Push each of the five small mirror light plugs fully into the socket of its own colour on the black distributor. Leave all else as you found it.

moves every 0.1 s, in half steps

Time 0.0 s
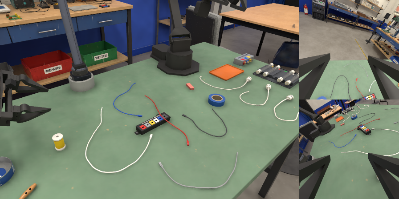C533 R433581375581540542530533411066 L561531415521536409411468467066

R504488499499500496460 L500484500496500498460
R507488502495496496460 L498482494494498505460
R510488507486488495460 L495480486494496515460
R509498518472476496465 L490488470494492532460
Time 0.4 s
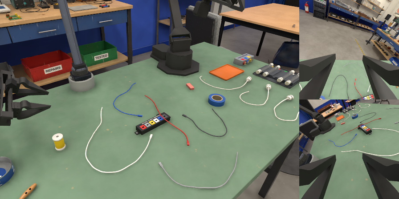C533 R433581375580541543533530411042 L561531415521537410414464465043

R507510530456460498500 L484498452494486552500
R502526536443448500500 L478514437497480570500
R498534534434440502500 L474526427501474582500
R499536528428436501500 L471536424503468585500
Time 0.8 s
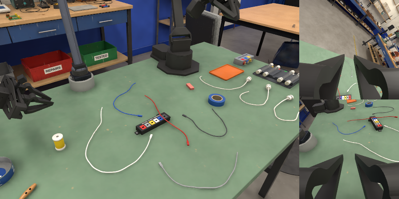C533 R432587381566556549556506418020 L559537406516545412441434455016

R499534523426432498500 L470540423504464586500
R505530514425432493500 L468546424506462585500
R510526507424430492500 L467550422508460584500
R518520497426432490500 L468554427508456581500
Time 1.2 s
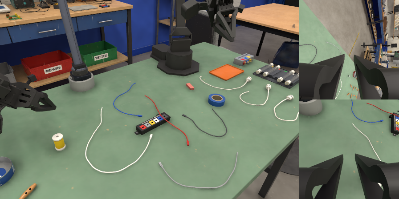C533 R431594384549575544582477448020 L554548394510557419491419442016

R524514492424430489500 L464556432510452580500
R532506486425430486500 L458562437510450577500
R538498484425430483500 L452568436512448576500
R547492483426430480500 L446572438512444573500
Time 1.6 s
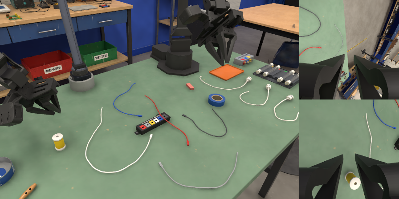C533 R434597382539588528592461495020 L548562385506568427545433441016

R554486485427430479500 L446574441514442569500
R563476488428430476500 L443574443514440566500
R570468490428428476500 L442574446515440564500
R578458494428428474500 L442574448514438559500
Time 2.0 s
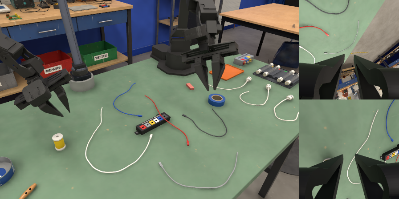C533 R442596380541591508580460545020 L540577377502577436584465460016

R584448500428428474500 L441576454516436555500
R586438508429430471500 L446576461514440549500
R585430517429430471500 L451572467511446542500
R582426526433434470500 L463564470508458531500
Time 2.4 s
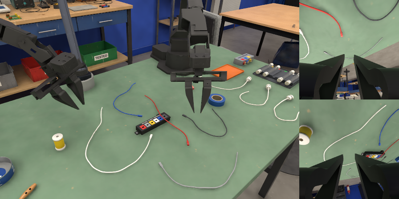C533 R453589381552585492551477583020 L533593373501584446599493491016

R578424532440438472500 L474550472503472520500
R568432532451450477500 L483538478498486511500
R552444526463464480500 L491526484496494505500
R536458518478478484500 L494512489497498502500
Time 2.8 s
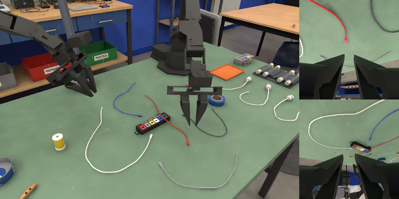C533 R461583384562578486527496596020 L531601371500585448600500500016

R524468512 L495504494
hold
R514474505498496494500 L495492496
hold
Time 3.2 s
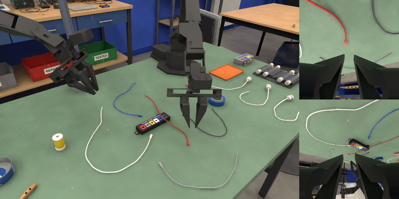C533 R462582385564575485523500597020 L531603371500586448600500500016

hold
L494490495
L492490486
L488496477496502501500
L483508468
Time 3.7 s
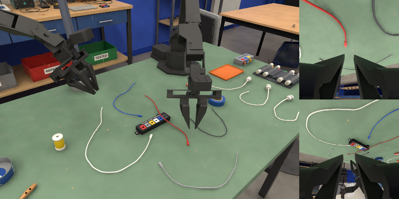C533 R462581385564576485522500597020 L531604371500586449600500501016

L479518461
L477524462
L481520464
L486508471
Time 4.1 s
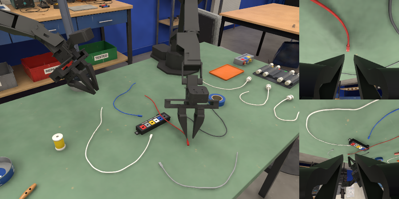C533 R462581385564576485522500597020 L529611368500586450600500500016

L491496474493502500500
L492488479
hold
hold
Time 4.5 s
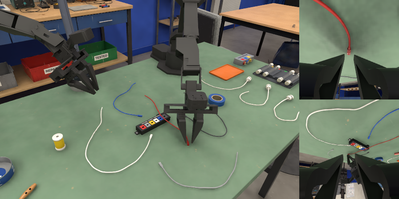C533 R462581385564576485522500597020 L529613366500586450600500500016

hold
L491482484496502501500
L490488487496504501500
L490494493
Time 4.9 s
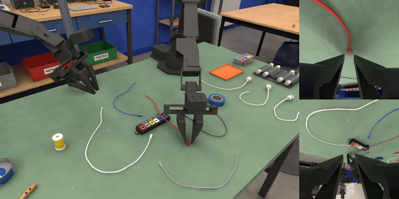C533 R462581385564575485522500597020 L528614366500587450600500500016

L491500494497502500500
L492502496
L493504498
hold
R511480504
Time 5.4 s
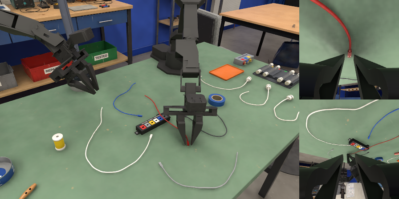C533 R462581385564576485522500597020 L528615366500587450600500499016

hold
hold
L494498495498500501484
R511478504
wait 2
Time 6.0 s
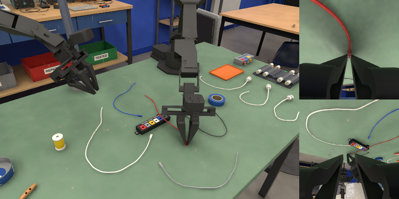C533 R462581385564576485522500597020 L527615366499586450600500499006

hold
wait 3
R521480512501500494500 L501470484491500502500
R535484521502502496500 L498444474487500502500
R560488538 L496422468482500503500
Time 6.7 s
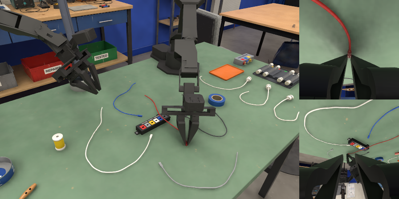C533 R465582386563576485523500597020 L527615366499586449600500499005

R578492552502500496500 L498404464479496505500
R592492554 L498392467481488512500
R595488544500498497500 L498396474488478521500
R588480522 L493424490505464534500
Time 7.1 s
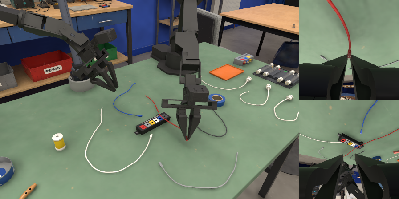C533 R477584394562577485523500597020 L526607364497585447600507505005

R577474500499500496500 L488454507518454544500
R559474489501502494500 L477468519529446553500
R542474483 L465472526536444558500
R528476487 L451472531544444562500
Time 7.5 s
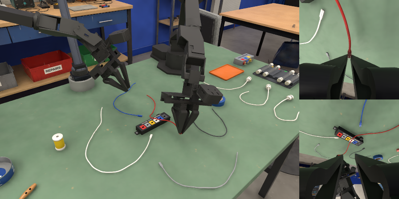C533 R485584393562577485524500597020 L522605369486591462588529537005

L442470536549444566500
R513474498 L434464542554446567500
L428456544557450567500
L422446546560456568500
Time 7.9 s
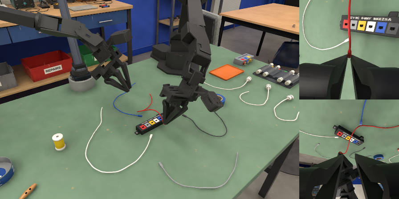C533 R486584393562577485524500597020 L511603378461591485559537571005

L420436547563460568500
L422422546567464567500
L428412544569470566500
L439408538564478562500
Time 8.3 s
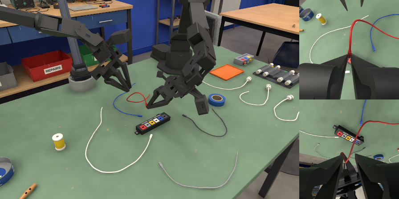C533 R486584393562577485524500597020 L498595387432573507531520593005

L451412531556484555500
L467424519542490543500
L479438508528494531500
L489454498514496519500
